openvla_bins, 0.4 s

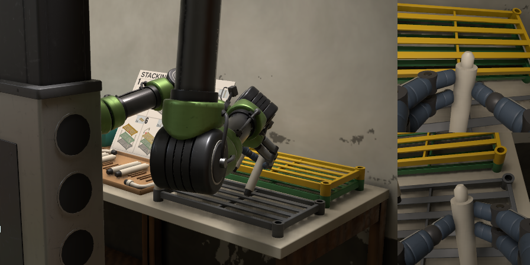R 147 62 1472, 41 54 74, 80 19 -58, 14, tips 0 -15 143, 12 16 146, -12 16 146. L 126 16 1634, 60 54 59, 65 10 -76, 14, tips 0 15 143, 12 -15 145, -12 -16 146. Base. Camera 541, 1 -97 -22

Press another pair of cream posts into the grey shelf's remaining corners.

139 138 82 170 136 94 0 128 127 129 128 128 127 128 127 127 183 144 85 161 156 89 0 128 128 128 128 128 128 128 128 128 128 128 128
